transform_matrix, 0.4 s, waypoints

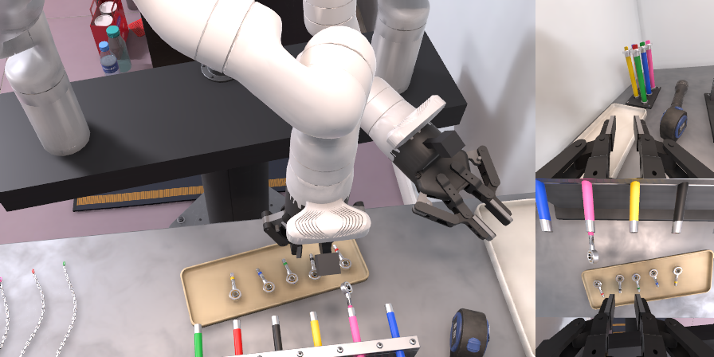R 485 34 921, -1 0 -100, -11 -99 0, 27. L 519 265 953, 86 46 -21, 41 -88 -24, 25. Camera 836 -104 1609, -56 13 -82, 23 97 -1
right matrix: 0.994 -0.113 -0.008 0.485 -0.113 -0.994 -0.004 0.034 -0.007 0.005 -1.000 0.921; gripper: 0.027
left matrix: 0.291 0.412 0.863 0.519 -0.121 -0.879 0.460 0.265 0.949 -0.238 -0.207 0.953; gripper: 0.025

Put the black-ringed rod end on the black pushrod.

right matrix: 0.994 -0.113 -0.001 0.492 -0.113 -0.994 0.002 0.043 -0.002 -0.002 -1.000 0.885
left matrix: 0.293 0.506 0.811 0.521 0.015 -0.851 0.526 0.294 0.956 -0.142 -0.257 0.957
